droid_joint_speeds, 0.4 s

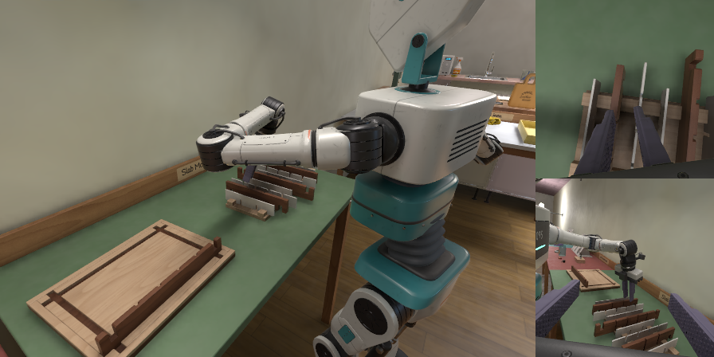R joints -19 55 44 123 -36 74 -56, 325 -237 325, 23 97 -7, 97 -23 3, 128. L joints 79 41 -77 110 -114 103 101, 488 212 96, 24 20 -95, 60 -80 -1, 28. Torso joints 381. Base. Camera -266 721 538, 70 -56 -44, -61 -79 2

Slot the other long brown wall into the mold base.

[0.01, 0.01, 0.01, 0.00, 0.01, -0.01, 0.02, 0.00, 0.09, -0.52, -0.08, -0.41, 0.01, -0.16, -0.42, 0.78, -0.006, 0.000, 0.000, 0.000]
